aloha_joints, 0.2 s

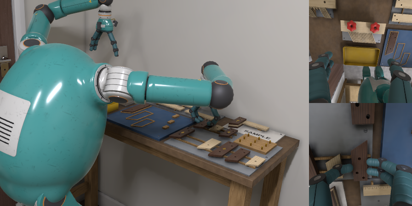R joints 78 77 -52 100 89 -91 -48, 503 -321 6, -1 2 -100, 2 100 2, 28, tips 0 -24 129, 12 21 130, -12 21 130. L joints 123 74 -65 106 -65 106 -25, 439 198 237, 0 0 -100, 0 -100 0, 126, tips 0 75 145, 12 -74 147, -12 -74 147. Torso joints 416. Base. Camera -848 -1065 640, 75 56 -34, 61 -79 5
[2.140, 1.291, -1.143, 1.855, -1.133, 1.852, -0.435, 1.00, 0.000, 0.075, 0.145, 0.012, -0.074, 0.147, -0.012, -0.074, 0.147, 1.365, 1.344, -0.900, 1.751, 1.553, -1.587, -0.833, 0.22, 0.000, -0.024, 0.129, 0.012, 0.021, 0.130, -0.012, 0.021, 0.130, 0.416, 0.000, 0.000, 0.000]

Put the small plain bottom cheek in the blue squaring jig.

[2.140, 1.291, -1.143, 1.855, -1.133, 1.852, -0.436, 1.00, 0.000, 0.075, 0.145, 0.012, -0.074, 0.147, -0.012, -0.074, 0.147, 1.365, 1.343, -0.901, 1.751, 1.553, -1.587, -0.833, 0.10, 0.000, -0.019, 0.128, 0.012, 0.016, 0.129, -0.012, 0.017, 0.129, 0.416, 0.000, 0.000, 0.000]
